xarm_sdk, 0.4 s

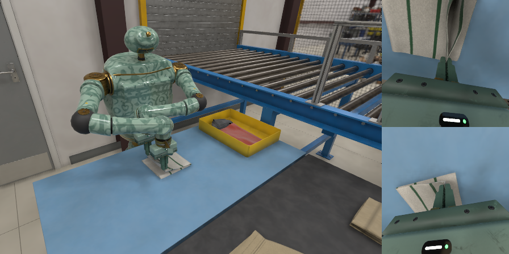R 492 -122 46, 0 0 -100, -1 -100 0, 3. L 347 -123 44, 0 2 -100, -1 -100 -2, 3. Base. Camera 1167 -523 655, -69 56 -46, 62 78 3
right.set_servo_cartesian([491.7, -121.7, 45.5, 179.8, -0.1, -0.8])
right.set_gripper_position(21)
left.set_servo_cartesian([347.4, -123.2, 44.2, -179.0, -0.3, -0.5])
left.set_gripper_position(20)
base.move(0.0, 0.0, 0.0)

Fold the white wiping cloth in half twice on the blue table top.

right.set_servo_cartesian([493.1, -136.5, 30.2, 179.8, 0.0, -0.8])
right.set_gripper_position(99)
left.set_servo_cartesian([350.0, -141.8, 29.0, -179.4, -0.3, -0.6])
left.set_gripper_position(135)
base.move(0.0, 0.1, 0.0)
